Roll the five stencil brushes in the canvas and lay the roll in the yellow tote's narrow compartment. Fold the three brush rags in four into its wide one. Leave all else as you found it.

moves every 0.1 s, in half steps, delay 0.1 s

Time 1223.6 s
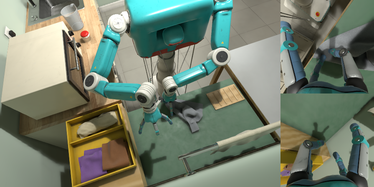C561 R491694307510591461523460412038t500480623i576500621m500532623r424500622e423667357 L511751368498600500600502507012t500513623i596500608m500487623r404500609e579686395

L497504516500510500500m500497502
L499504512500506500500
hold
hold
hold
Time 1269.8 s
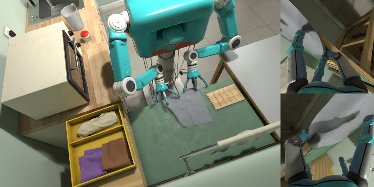C561 R507749365521559422515419443106t500440623i596500608m500559623r409500613e455682359 L557750388513572432487570570000t500506626i575500622m500494628r424500622e618716450

R498490508
R498490506
R498490506
R499488504
R499488504e507494498
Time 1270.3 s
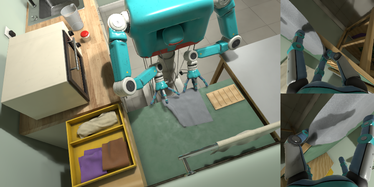C561 R506747367521559422515419443106t500440623i596500608m500559623r409500613e455681358 L557750388513572432487570570000t500506626i575500622m500494628r424500622e618716450

R499488504
R501488504
R499488502
hold
R500496500
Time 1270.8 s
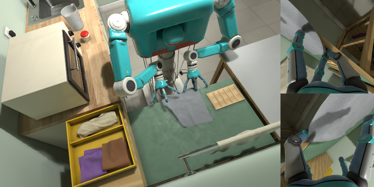C561 R506744368521559422515419443106t500440623i596500608m500559623r409500613e456680358 L557750388513572432487570570000t500506626i575500622m500494628r424500622e618716450

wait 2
R499498502t500507500m500495500r494500495
R499500504
R498502506
R498502506t500502500m500495500
R499502504m500495500
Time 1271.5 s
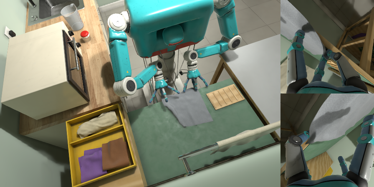C561 R506745368521559422515419443095t500447623i596500608m500555623r404500609e456681358 L557750388513572432487570570000t500506626i575500622m500494628r424500622e618716450

R499502504m500495500
Rt500502500m500495500
R499500504502500501500t500503500m500495500
R499502504t500504500m500495500
R499502504502500501500t500504500m500495500
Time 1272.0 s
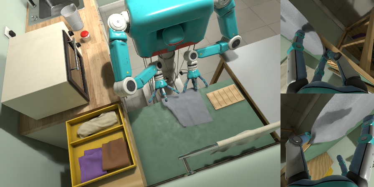C561 R506746369521559422516420443086t500449623i596500608m500548623r404500608e456682359 L557750388513572432487570570000t500506626i575500622m500494628r424500622e618716450

R501502504502500501500m500495500
R501502504502500501500t500503500m500495500
R499502504502500501500t500503500m500495500
R499502504502500501500t500503500m500495500
R499502504502500501500t500505500m500495500
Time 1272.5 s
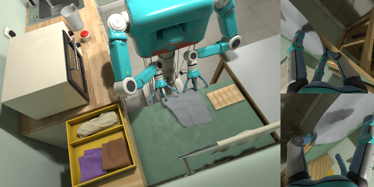C561 R506747370521561423516421441074t500454623i596500608m500541623r404500608e455682359 L557750388513572432487570570000t500506626i575500622m500494628r424500622e618716450

R499500504502500501500t500505500m500495500
R499500504504500501500t500505500m500495500
R498502506t500505500m500495500
R498502506502500501500t500505500m500495500
R499502504502500501500t500505500m500495500
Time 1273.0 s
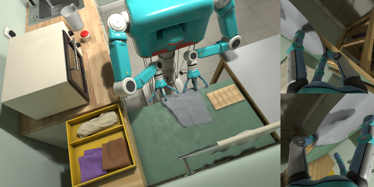C561 R505748371520563425516422439061t500461623i596500608m500535623r404500608e455683359 L557750388513572432487570570000t500506626i575500622m500494628r424500622e618716450

R499502504t500505500m500495500
R499502504502500501500t500505500m500495500
R499502504t500505500m500495500
R499500504502500501500t500505500m500495500
R499500504502500501500t500505500m500495500
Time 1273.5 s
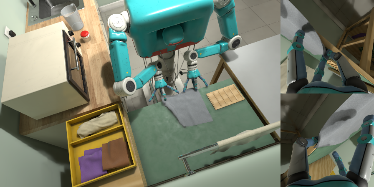C561 R505749372520564426517423438047t500468623i596500608m500528623r404500608e455683360 L557750388513572432487570570000t500506626i575500622m500494628r424500622e618716450

R499502504502500501500t500505500m500495500
R499502504502500501500t500505500m500495500e504498499
R499502504502500501500t500505500m500495500
R499500504502500501500t500505500m500495500
R498500506504500501500t500505500m500495500
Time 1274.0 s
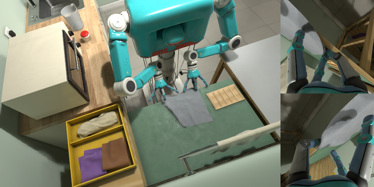C561 R505750373519566427517425437033t500475623i596500608m500521623r404500608e455683360 L557750388513572432487570570000t500506626i575500622m500494628r424500622e618716450

R498502506t500505500m500494500
R499502504502500501500t500505500m500494500
R499502504t500505500m500494500
R498502506502500501500t500505500m500494500
R498502506t500505500m500494499
